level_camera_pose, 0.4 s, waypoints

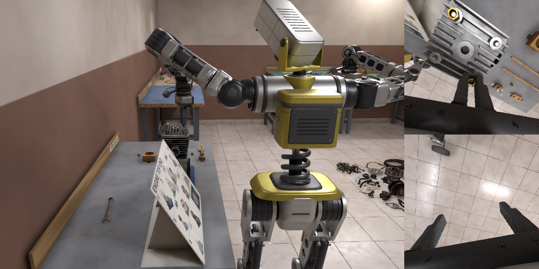R 652 290 1390, 0 100 1, -52 -1 86, 100. L -84 384 1347, -1 100 0, -36 0 93, 12. Base. Camera 1431, 0 32 95, 100 0 0
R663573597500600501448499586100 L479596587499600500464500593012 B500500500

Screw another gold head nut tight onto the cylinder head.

R663573597500600500449500586100 L479596587500600500522500598000
